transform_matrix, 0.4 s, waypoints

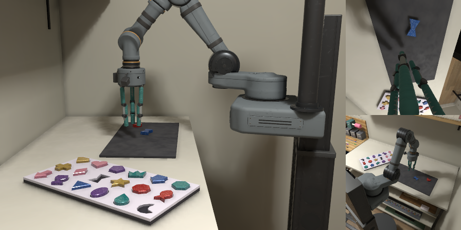R 532 20 898, 0 1 -100, -63 -77 0, 37. Base. Camera 26 1242 1197, 27 -94 -20, -96 -28 0
matrix: 0.774 -0.634 -0.005 0.532 -0.633 -0.774 0.008 0.020 -0.009 -0.003 -1.000 0.898; gripper: 0.037
base: 0.000 0.000 0.000

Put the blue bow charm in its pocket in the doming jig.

matrix: 0.475 -0.880 -0.007 0.512 -0.880 -0.475 0.003 -0.089 -0.006 0.005 -1.000 0.881
